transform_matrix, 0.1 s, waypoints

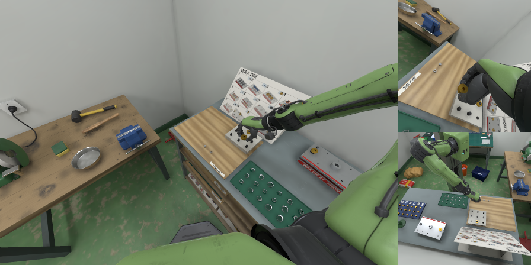R 470 -279 159, 1 1 -100, 88 47 1, 21, tips 16 28 124, 23 65 125, 6 64 125, -10 43 56. Base. Camera 126 -12 645, 63 -10 -77, -15 -99 0
matrix: -0.475 0.880 0.008 0.470 0.880 0.475 0.009 -0.279 0.004 0.012 -1.000 0.159; gripper: 0.021; thumb: 0.016 0.028 0.124; index: 0.023 0.065 0.125; middle: 0.006 0.064 0.125; ring: -0.010 0.043 0.056
base: 0.000 0.000 0.000

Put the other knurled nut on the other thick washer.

matrix: -0.482 0.876 0.001 0.467 0.876 0.482 0.001 -0.280 0.000 0.002 -1.000 0.174; gripper: 0.006; thumb: 0.017 0.044 0.120; index: 0.022 0.057 0.123; middle: 0.006 0.056 0.122
base: 0.000 0.000 0.001
